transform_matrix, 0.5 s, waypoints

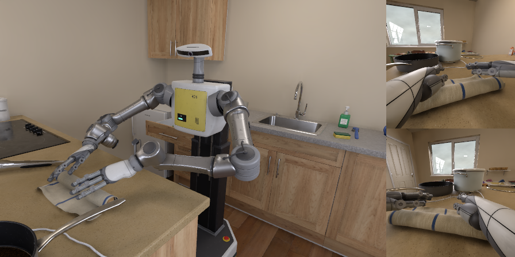R 701 -66 943, 19 61 -77, 98 -4 20, 39, tips 30 105 101, 29 155 104, 5 165 110, -19 156 106. L 690 26 943, 17 -61 -77, -98 -2 -20, 39, tips 30 -105 101, 29 -155 104, 5 -166 110, -19 -157 105. Base. Camera 1099 744 1400, -77 -57 -28, -60 80 4
right matrix: -0.091 0.978 0.188 0.701 0.793 -0.043 0.608 -0.066 0.603 0.204 -0.771 0.943; gripper: 0.039; thumb: 0.030 0.105 0.101; index: 0.029 0.155 0.104; middle: 0.005 0.165 0.110; ring: -0.019 0.156 0.106
left matrix: -0.106 -0.980 0.170 0.690 -0.790 -0.021 -0.613 0.026 0.604 -0.200 -0.772 0.943; gripper: 0.039; thumb: 0.030 -0.105 0.101; index: 0.029 -0.155 0.104; middle: 0.005 -0.166 0.110; ring: -0.019 -0.157 0.105
base: 0.000 0.000 0.000

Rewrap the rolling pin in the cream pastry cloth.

right matrix: -0.092 0.978 0.186 0.647 0.793 -0.041 0.608 -0.067 0.602 0.204 -0.772 0.952; thumb: 0.031 0.105 0.101; index: 0.029 0.155 0.105
left matrix: -0.106 -0.980 0.172 0.637 -0.790 -0.022 -0.613 0.026 0.604 -0.200 -0.771 0.952; gripper: 0.040; thumb: 0.031 -0.105 0.101; index: 0.029 -0.154 0.105; middle: 0.005 -0.165 0.110
